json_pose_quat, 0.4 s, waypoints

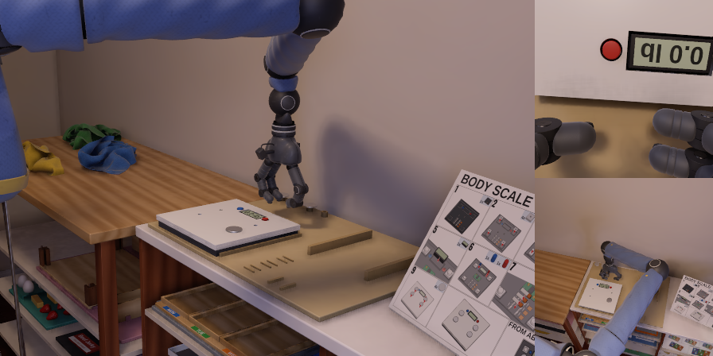R 827 -79 69, 0 0 -100, -1 100 0, 42, tips 0 -33 158, 15 31 161, -15 31 160. Base. Camera -240 -1405 588, 59 77 -26, 80 -61 2
{"arm": {"position": [0.827, -0.079, 0.069], "rotation": [0.002, -0.007, 1.000, 0.002], "gripper": 0.042, "thumb": [0.000, -0.033, 0.158], "index": [0.015, 0.031, 0.161], "middle": [-0.015, 0.031, 0.160]}, "base": [0.000, 0.000, 0.000]}

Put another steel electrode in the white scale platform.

{"arm": {"position": [0.962, -0.030, 0.058], "rotation": [0.013, -0.004, 1.000, 0.019], "index": [0.015, 0.031, 0.160]}}
